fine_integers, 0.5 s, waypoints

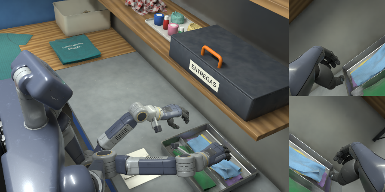R 657 -129 182, 52 10 -85, 83 16 53, 31, tips 15 24 124, 21 70 125, 4 70 125, -12 70 121, -28 72 109. L 638 102 181, 53 -4 -85, -85 7 -53, 31, tips 15 -24 124, 21 -70 125, 4 -70 125, -13 -70 121, -28 -72 110. Base. Camera -3 -712 1126, 38 69 -62, 89 -45 4
65675,-12905,18234,17299,21036,5985,3088,1531,2378,12439,2067,6960,12530,409,6972,12520,-1213,7026,12117,-2782,7210,10915,63760,10184,18061,-18293,19935,-5683,3050,1502,-2420,12416,2096,-6952,12525,423,-6988,12494,-1288,-6979,12145,-2751,-7205,10957,0,0,0

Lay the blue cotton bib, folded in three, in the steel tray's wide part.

60850,-15200,20142,17761,20416,6002,7960,1525,-48,12449,2067,9400,12538,406,9360,12531,-1217,9433,12150,-2786,9543,10725,59413,12321,20068,-18555,19479,-5717,7993,1496,94,12420,2098,-9410,12539,419,-9444,12511,-1247,-9372,12164,-2757,-9560,10670,-4,6,0
